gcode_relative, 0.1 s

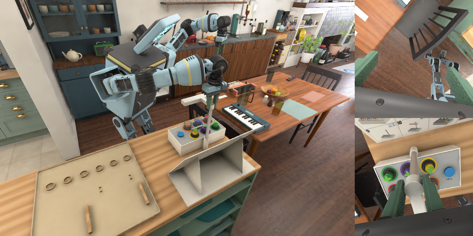R 598 -122 295, 0 0 -100, -50 -87 0, 27. L 425 440 389, 0 0 -100, 0 -100 0, 110. Base. Camera 824 -861 756, -40 71 -58, 86 50 1

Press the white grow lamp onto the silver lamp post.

T1 G91 G1 X0.0 Y0.0 Z0.0 A-0.1 B-0.1 C0.0 S48.3
